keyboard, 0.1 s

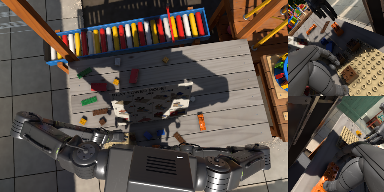R 121 1105 -130, -1 100 -1, -100 -1 -6, 42, tips 13 12 104, 20 67 105, 5 67 105, -9 34 55, -18 33 50. L -126 1105 -51, -3 100 -3, -100 -3 -2, 42, tips 13 -12 104, 20 -67 105, 6 -66 105, -8 -34 55, -18 -33 50. Base. Camera 1933, 1 98 17, 100 -1 0

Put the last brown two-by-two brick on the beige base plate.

L> a3 r4 w3 e4 j1 x1
